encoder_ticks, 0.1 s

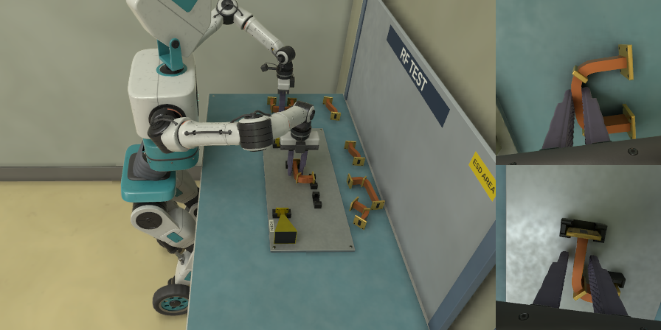R joints 116 34 -124 98 -70 70 -31, 478 -187 30, 0 0 -100, 99 -11 0, 30. L joints -61 147 47 91 -64 65 -148, 505 221 20, 0 0 -100, 19 98 0, 12. Torso joints 302. Base. Camera 159 -1224 1019, 10 74 -67, 99 -13 1
3372,2438,636,3158,1253,2848,1700,30,1356,3720,2579,3087,1321,2790,365,12,302,0,0,2048

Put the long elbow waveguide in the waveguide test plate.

3374,2436,636,3158,1253,2851,1701,30,1353,3720,2577,3087,1320,2787,365,0,302,0,0,2048
